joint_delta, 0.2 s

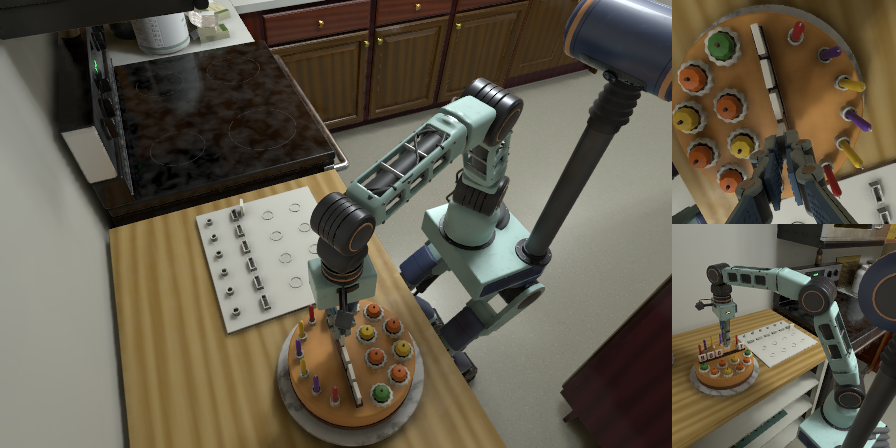R joints -34 23 -13 74 5 83 118, 503 224 1034, -1 1 -100, 99 -11 -1, 6. Torso joints 229. Base. Camera 672 581 1759, -27 -61 -75, -92 39 1

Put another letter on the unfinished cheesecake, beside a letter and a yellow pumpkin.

R499501501521500478499498 B500500500
